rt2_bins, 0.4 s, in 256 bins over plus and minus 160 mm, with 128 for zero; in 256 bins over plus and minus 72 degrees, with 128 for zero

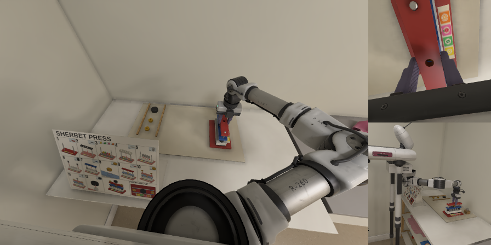R 720 -149 934, 0 0 -100, 1 -100 0, 36. Base. Head 7 50. Camera 247 9 1460, 64 8 -77, 12 -99 0

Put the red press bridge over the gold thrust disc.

0 128 128 125 128 128 128 137 128 128 128 128 128
